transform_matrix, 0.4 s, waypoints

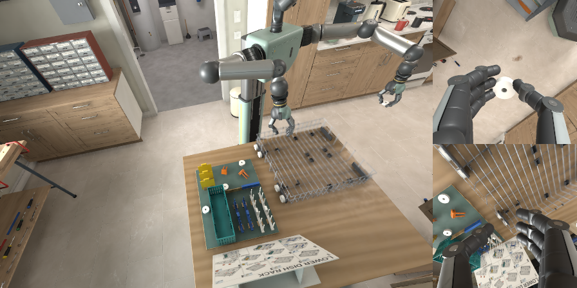R 472 -333 298, 28 1 -96, 73 65 21, 34, tips 0 -27 144, 23 26 146, 0 25 146, -23 26 146. L 623 459 165, 4 -1 -100, -99 -17 -4, 25, tips 0 21 144, 23 -16 145, 0 -21 147, -23 -21 146. Base. Camera 890 -940 1014, -59 31 -75, 56 82 -10
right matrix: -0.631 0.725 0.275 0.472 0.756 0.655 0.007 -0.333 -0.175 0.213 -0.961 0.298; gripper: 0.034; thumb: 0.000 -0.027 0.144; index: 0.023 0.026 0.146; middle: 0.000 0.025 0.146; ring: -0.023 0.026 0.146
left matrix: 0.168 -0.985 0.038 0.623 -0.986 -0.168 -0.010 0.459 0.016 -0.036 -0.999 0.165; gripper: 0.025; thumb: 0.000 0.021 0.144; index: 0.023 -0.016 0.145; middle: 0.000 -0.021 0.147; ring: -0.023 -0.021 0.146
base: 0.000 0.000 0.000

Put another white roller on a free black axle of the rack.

right matrix: -0.704 0.662 0.258 0.502 0.684 0.730 -0.005 -0.253 -0.192 0.173 -0.966 0.268; gripper: 0.023; thumb: 0.000 -0.020 0.144; index: 0.023 0.019 0.146; middle: 0.000 0.019 0.146; ring: -0.023 0.019 0.146
left matrix: 0.080 -0.997 -0.006 0.595 -0.939 -0.074 -0.337 0.400 0.335 0.033 -0.941 0.154; gripper: 0.010; thumb: 0.000 0.012 0.141; index: 0.023 -0.015 0.144; middle: 0.000 -0.014 0.144; ring: -0.023 -0.012 0.143
